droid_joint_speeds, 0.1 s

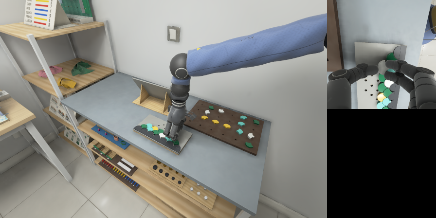R joints 108 19 -113 109 -67 12 26, 675 18 49, -4 2 -100, -89 44 4, 14, tips 0 -19 158, 15 18 160, -15 18 160. Torso joints 602. Camera 142 8 629, 78 10 -62, 13 -99 0

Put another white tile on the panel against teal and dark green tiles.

[0.03, -0.03, 0.01, 0.01, 0.01, 0.02, 0.04, 1.00, 0.000, 0.000, 0.000, 0.000, 0.000, 0.000, 0.000, 0.000, 0.000, -0.017]
